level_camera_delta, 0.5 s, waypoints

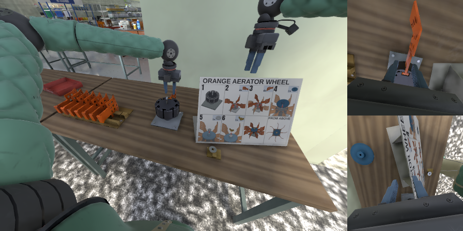R 324 178 494, 0 99 -15, -3 -15 -99, 40. L -21 340 590, 0 100 0, 96 0 -27, 36. Base. Camera 476, 0 66 75, 100 0 0

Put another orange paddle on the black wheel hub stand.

R498499500 L310488441500500500500 B500500500
